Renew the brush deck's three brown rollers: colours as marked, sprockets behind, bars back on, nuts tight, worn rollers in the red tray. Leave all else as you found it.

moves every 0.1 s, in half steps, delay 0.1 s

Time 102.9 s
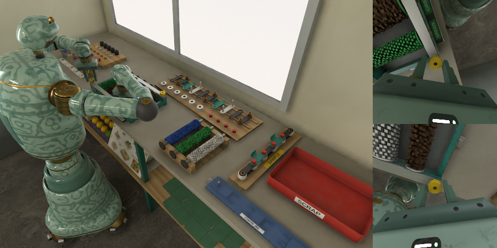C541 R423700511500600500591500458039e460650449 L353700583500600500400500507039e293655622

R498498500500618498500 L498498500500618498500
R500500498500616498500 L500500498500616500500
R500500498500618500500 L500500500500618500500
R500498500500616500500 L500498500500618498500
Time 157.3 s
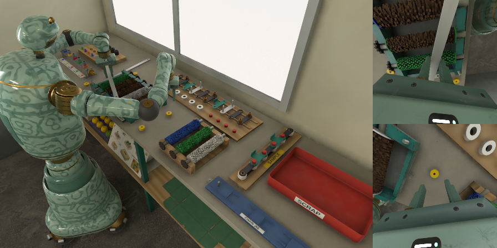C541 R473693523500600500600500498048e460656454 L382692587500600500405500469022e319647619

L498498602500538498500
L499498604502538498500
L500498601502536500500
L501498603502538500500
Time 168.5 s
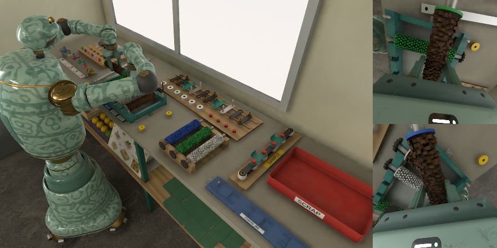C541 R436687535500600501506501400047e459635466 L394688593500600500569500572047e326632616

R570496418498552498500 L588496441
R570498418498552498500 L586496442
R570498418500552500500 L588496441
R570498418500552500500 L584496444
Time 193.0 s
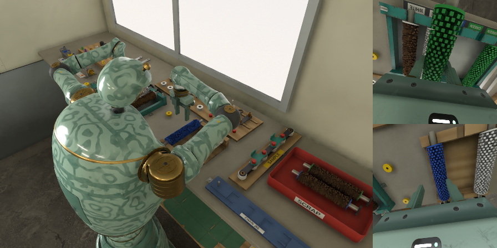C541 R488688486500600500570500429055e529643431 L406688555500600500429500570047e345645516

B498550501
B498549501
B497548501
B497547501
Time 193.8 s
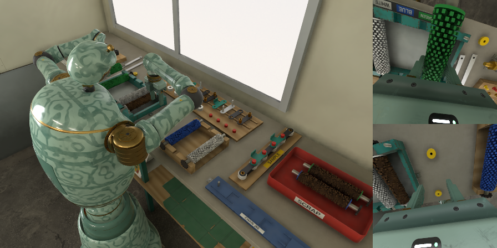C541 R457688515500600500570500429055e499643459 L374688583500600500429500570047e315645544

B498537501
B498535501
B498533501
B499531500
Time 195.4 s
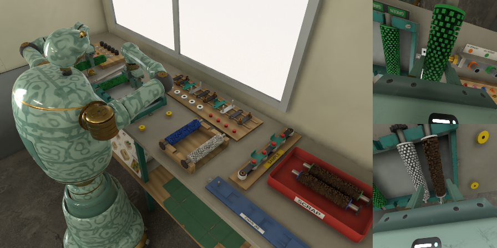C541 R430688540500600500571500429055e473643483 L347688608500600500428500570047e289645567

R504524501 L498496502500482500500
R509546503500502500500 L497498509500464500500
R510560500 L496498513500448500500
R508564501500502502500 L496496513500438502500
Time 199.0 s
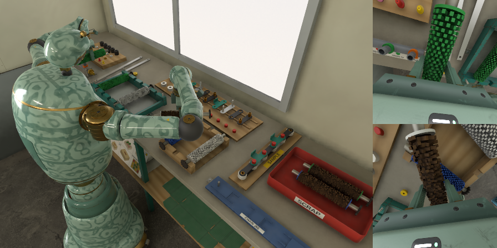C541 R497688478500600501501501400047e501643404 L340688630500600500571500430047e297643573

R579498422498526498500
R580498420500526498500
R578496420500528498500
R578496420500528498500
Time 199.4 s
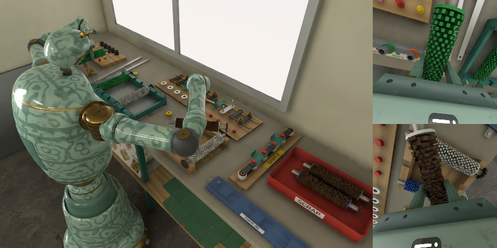C541 R514688461500600500481500402047e496644390 L340688630500600500571500430047e297643573

R577498423500526500500
R579498422500526500500
R579498422498526498500
R577498423498526498500
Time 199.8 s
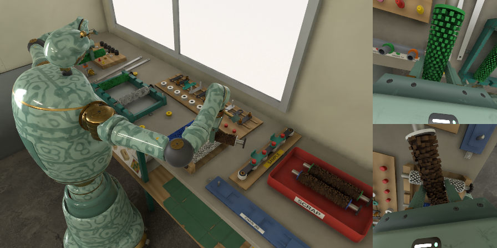C541 R532688444499600501461500408047e493644383 L340688630500600500571500430047e297643573

R577496423500526498500
R577496423500526498500
R577498423500526498500
R575498425498526498500
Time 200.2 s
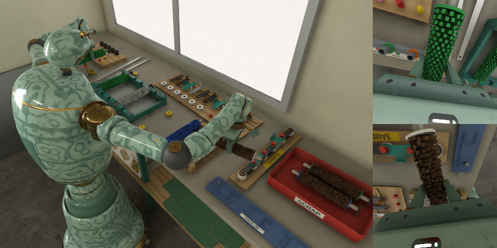C541 R549688427499600501444500417047e493645383 L340688630500600500571500430047e297643573

R561496439498522498500
R544496456500516498500
R523496478500508498500
hold
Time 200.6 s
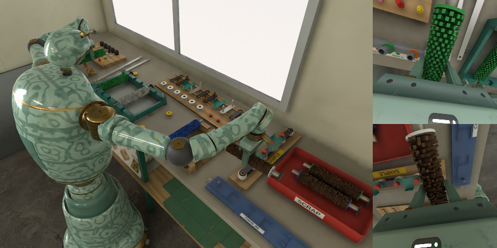C541 R561688415499600501432500427047e495645387 L340688630500600500571500430047e297643573

hold
hold
hold
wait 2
R500496500
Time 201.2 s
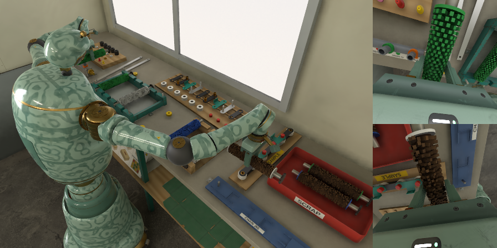C541 R561688415500600500432500427047e495645387 L340688630500600500571500430047e297643573

hold
hold
hold
B500498500
B500492500
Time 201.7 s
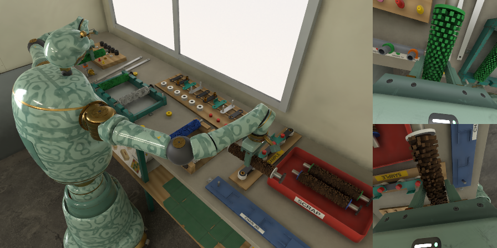C541 R561688415500600500432500427047e496645387 L340688630500600500571500430047e297643573

B500483499
B500473499
B501464499
B501458499
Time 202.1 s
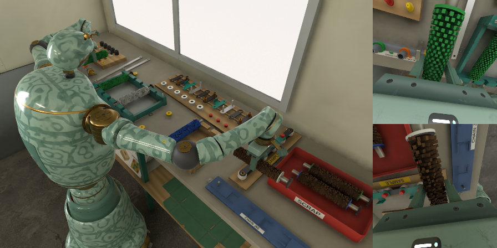C541 R569688407500600500432500427047e503645379 L349688622500600500571500430047e305643565

B501452498
B501448498
B501444498
R502500498 B500443498
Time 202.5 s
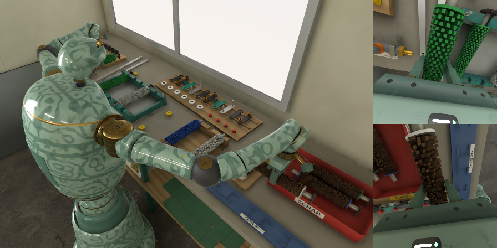C541 R585688390500600500431500427047e519645363 L366688606500600500571500429047e322643550

B500443498
B501445499
B501449499
B501454498
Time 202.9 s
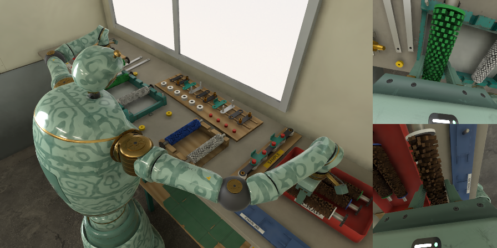C541 R602688372500600500431500428047e536645345 L384688589500600500570500429047e340643533

B501460498
B500467499
B500476500
B500485500
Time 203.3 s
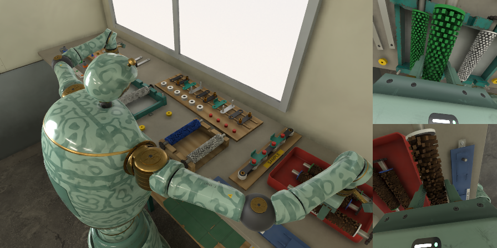C541 R613688360499600500431500428047e546645334 L395688579500600501570500429047e351643523

hold
hold
R496494501
hold
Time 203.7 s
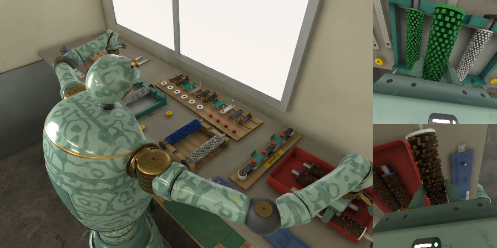C541 R613688360500600500431500428047e547645333 L396688578500600500570500429047e352643522

hold
hold
hold
R506504525503500495500 L498524502
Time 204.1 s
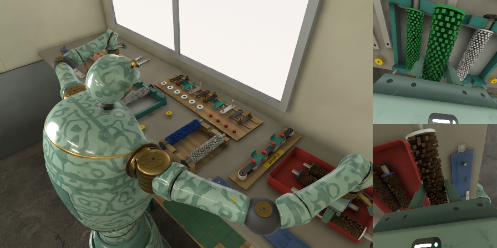C541 R613688360500600500431500428047e547645333 L396688578500600500570500429047e352643522

R515512552507500493500 L499550504
R522518575509500491500 L499560506
R526522587511500490500 L499550504
R527526591510500488500 L498526500
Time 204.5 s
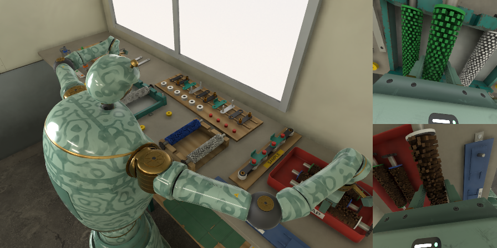C541 R618693375505600506431508428047e550647340 L396700579500600500570500429047e352645522

R526528585510502488500 L498504498
R518538564509502491500
R510546539505500495500
R505548517
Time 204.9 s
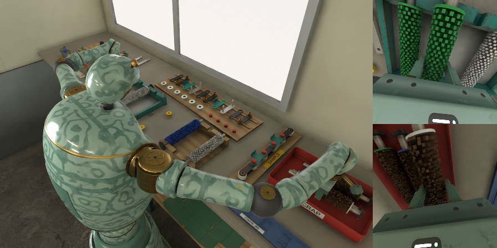C541 R622702390511599512431516429047e553651348 L396701579500600500570500429047e352645522

R500544502502500498500
R498540498
R497534496
R500520498
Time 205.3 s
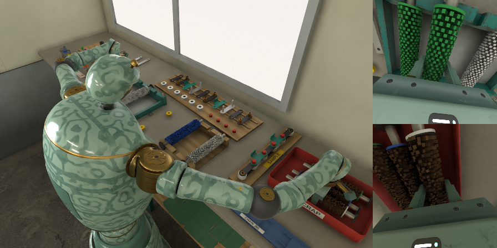C541 R622711390512598512431517429047e552655348 L396701579500600500570500429047e352645522

hold
hold
hold
hold
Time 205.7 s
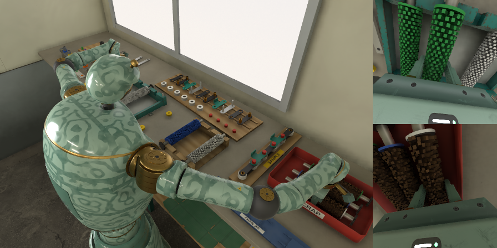C541 R623712390512598512431517429047e552655349 L396701579500600500570500429047e352645522

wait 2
R497496496
hold
R500496498
hold
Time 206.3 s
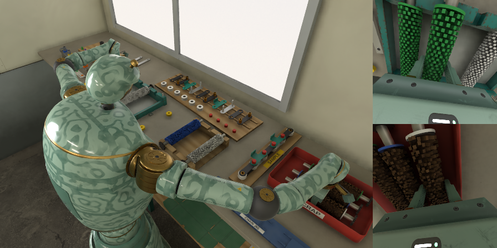C541 R622712390512598512431517430047e552655348 L396701579500600500570500429047e352645522

L498498500
R498500498 L496500499
R498504498 L495504497498500500500
R500508498 L495506497
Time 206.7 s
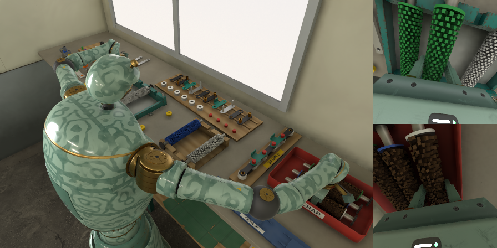C541 R622713390512598512431517429047e552655348 L395702579500600500570500429047e352646522

R500508500 L498508498
R500508500 L498508498
R500508500 L498506498
R500496498500500500500 L500494500
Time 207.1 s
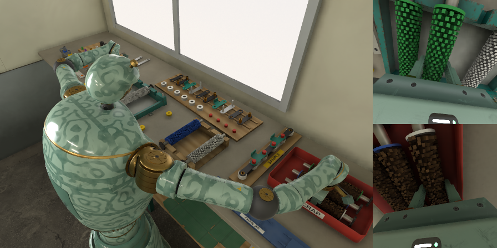C541 R622714390512598513431518430047e552656349 L395704579500600499570500429047e352646522

hold
hold
hold
hold
hold
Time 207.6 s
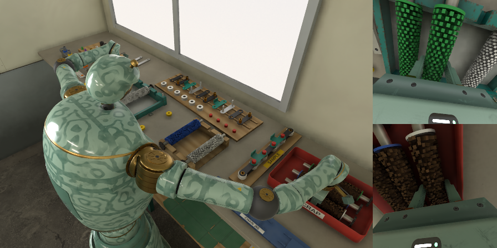C541 R623714390512598513431517429047e552656349 L395703579500600499570500429047e352646522

L498498498
L498502498
L500506498502500500500
L500508498
L498508498
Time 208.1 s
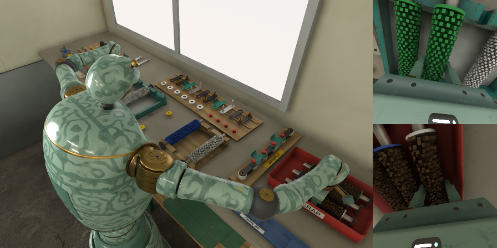C541 R623714390512598513431517429047e552656349 L395705579500600500570500429047e351646522

L498508498
L500508498
L500508498
L500506500
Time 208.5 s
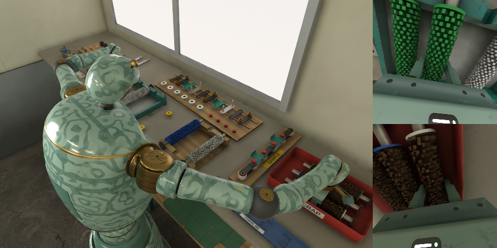C541 R623714390512598513431517429047e552656349 L395707579500600500570500429047e351647522

L498506500
L498508498
L500508498
L500508498
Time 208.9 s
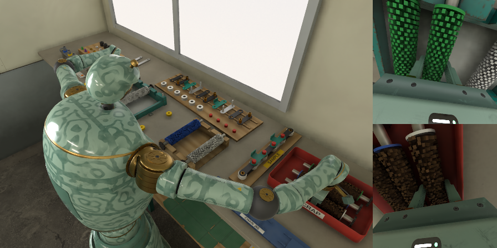C541 R623714390512598513431517429047e552656349 L395710579500600500570500428047e352647522

L498508498
L498508498
L500508498
L500508498
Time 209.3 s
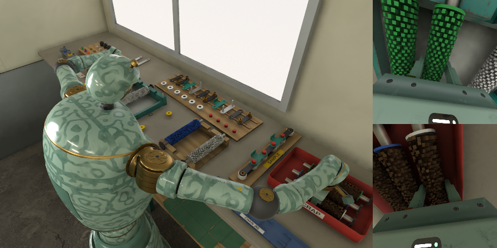C541 R623714390512598513431517429047e552656349 L395712579500600500570500428047e352647522

L500510498
L500498500
hold
hold
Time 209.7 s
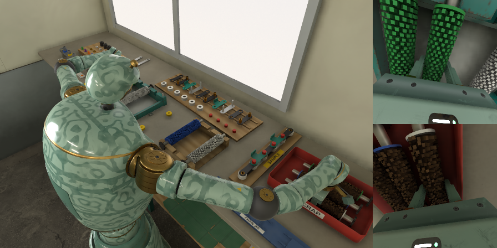C541 R623714390512598513431517429047e552656349 L395712579500600500570500429047e352647522

hold
L498498498
hold
R498498498500500500510 L498500498500500500510
R498498498500500500508 L498500498500500500508
hold
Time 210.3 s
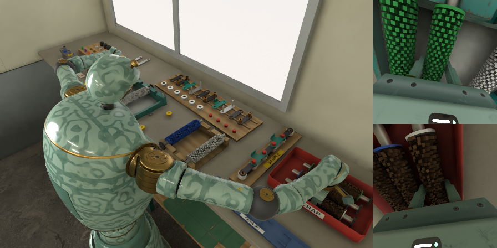C541 R622714390512598513431517429056e552656349 L395712579500600500570500429057e352647522

R500500500 L500498500
R500492500 L500488500
R497472496 L500466500
R493452493 L500444498
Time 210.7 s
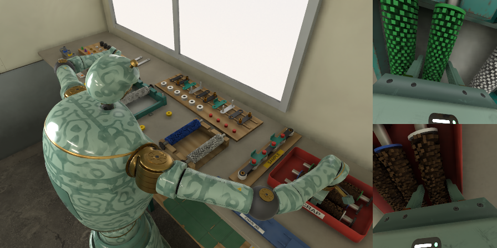C541 R622713390512598513431517429055e552655348 L395710579500600500570500429055e351647522

R491440493498500500500 L500428498
R493432495496500503500 L505420493498506500500
R495426497495500505500 L520422476498520500500
R498426498493500507500 L540436457500538500505
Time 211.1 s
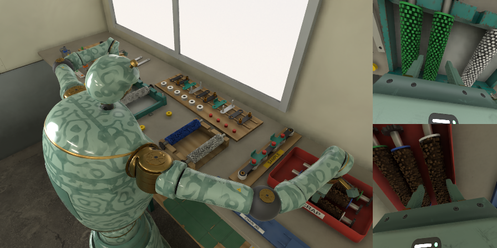C541 R621699389511599511431515429055e552650347 L396695578500600500567500426055e351645521

R499438496491500508500 L558464436500556500500
R498460498495500505500 L571492424500566500500
R498482500 L576500419498570500500
R500496498498500502500 L576500419498572500500
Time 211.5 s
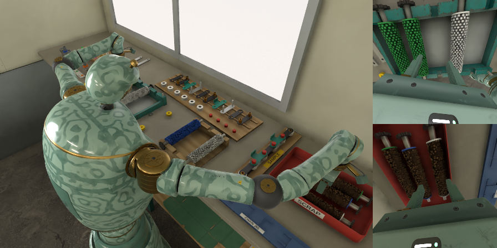C541 R621688388507600507431510429055e554646352 L409688564500600501530501405060e352644522

L576500419500572498500
R500500500500500500500 L578502416498572498500
L578500416498572500500e540488522
L576500417500570500500
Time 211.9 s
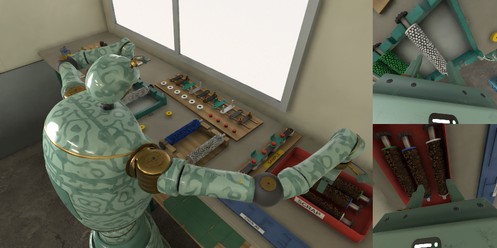C541 R621688388506600506431509429055e554646353 L426688546500600500476500403060e360643526

L576500419500570498500
L576500419498570498500
L576500419498570500500
L576500419498572500500
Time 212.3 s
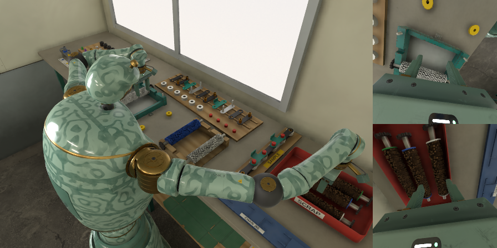C541 R621688388506600506431509429055e554646353 L443688528500600501430500429060e374641531

L576500417498572498500
L576500419498570498500
L576500419498570498500
L576500419500570498500
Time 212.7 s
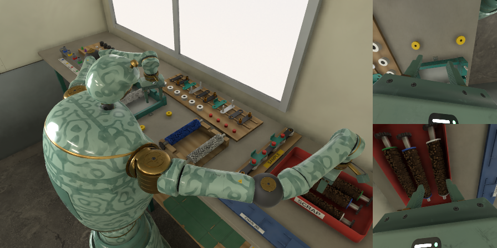C541 R621688388506600506431509429055e554646353 L460688511499600500403499475060e395639533

L576500419500572498500e603484487
L576500419498572498500e602482479
L576498419498570498500
L576502419500570498500
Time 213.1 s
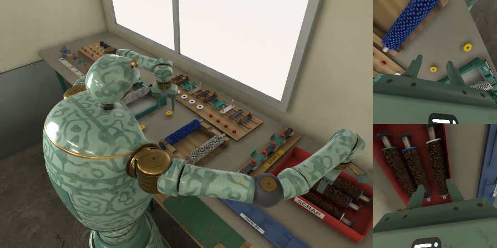C541 R621688388506600506431509429055e554646353 L477688493499600500404499529060e418635529

L572510421500566498500
L562520433498558498500
L540538459498536498500
L517542483500514498500
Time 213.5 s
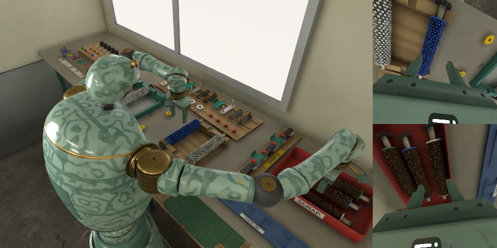C541 R621688388506600506431509429055e554646353 L491691478499600500428499569060e435636521

L503524495500504498500
hold
hold
hold
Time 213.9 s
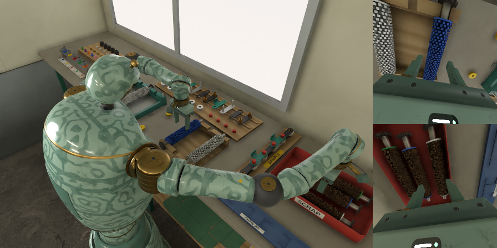C541 R621688388506600506431509429055e554646353 L492696477500600500430500571060e436638521

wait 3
R498498500
hold
hold
L505524503
R494500503500498500505 L509550507
R474500516500488500500 L507556505
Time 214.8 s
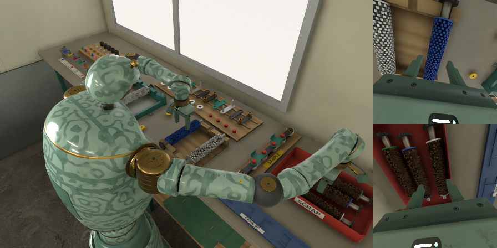C541 R620688388506600506431509428057e554646352 L493700477500600500430500571060e436641521

R449500533498478500500 L502548500
R423498547498468502500 L498546498
R410498555498462502500e491498469 L498540500500500498470
R406498558498460502500 L498524500
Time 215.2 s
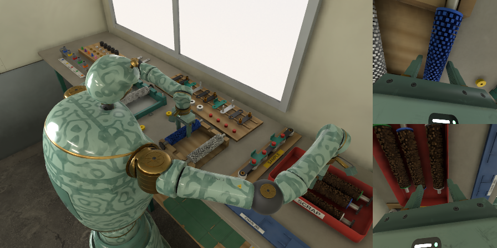C541 R608688396505600506446508416060e552647345 L494711478500600500430500571058e437648521

R404498558499458504500
R404500560499458504500
R406500560498458502500
R402500560498458502500
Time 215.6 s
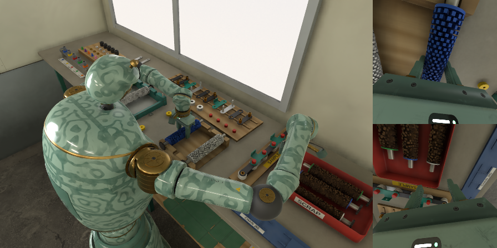C541 R587688409502600505474506404060e552647345 L494712478500600500430500571047e437648521

R404498560498458502500 L500502500
R406498560498458502500 L500484500
R404498560498458502500 L500460500
R402498558498458502500 L500436498
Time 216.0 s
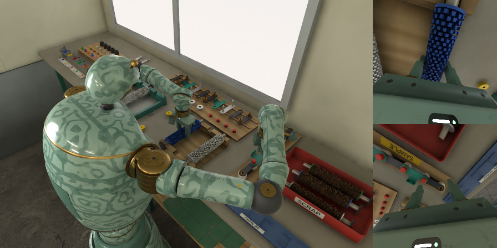C541 R567688422501600504506504400060e554647352 L494710478500600500430500571047e437645521

R404498558498458502500 L496426499500498500500
R404498560498458500500 L489414508500490500500
R404498560498458500500 L479412522500480500500
R406498558498460500500 L460440541500460502500
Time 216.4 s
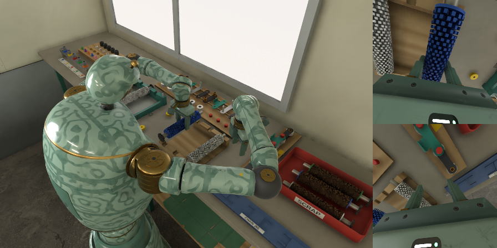C541 R546688435500600502537502407060e555647366 L492693479501600500426501568047e433635522

R404500556500458500500 L443472558500442502500
R408508556500460500500 L436494567500434500500
R413516553498462500500 L434498567500432500500
R443532536500476500500 L434498565500432502500
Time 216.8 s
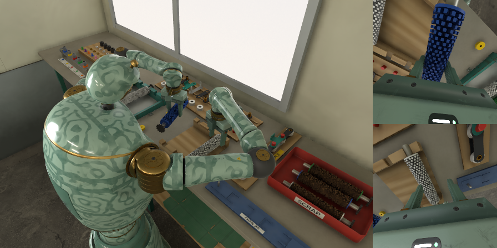C541 R526689448500600500563500423060e554648385 L480688492501600500405501530047e416636530

R472544515500488500500 L436498565500432502500
R492530501 L435498563500432502500
L436498565500434502500
L434498567500434502500
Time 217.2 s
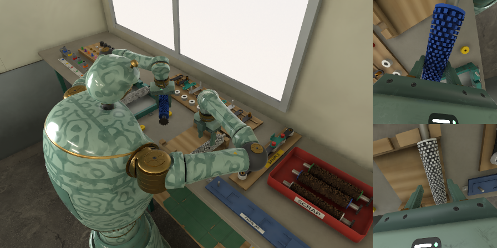C541 R520696451500600499570499429060e553652388 L466688506500600500402500478047e397639533

R498500498 L436498565500434500500
L435498563500434500500
L436498565500432502500
L436498567500432502500
